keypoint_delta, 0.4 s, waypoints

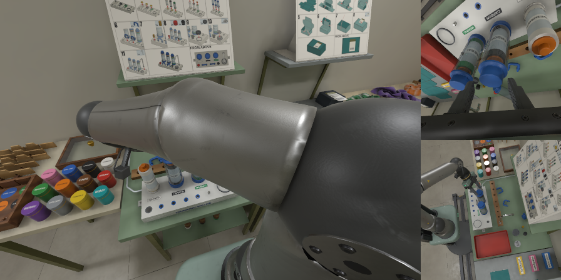R -140 371 344, 28 84 46, -96 21 20, 55. Base. Camera 604, 0 69 73, 100 0 0

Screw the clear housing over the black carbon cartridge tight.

R529482543456544445441526402 B500500500
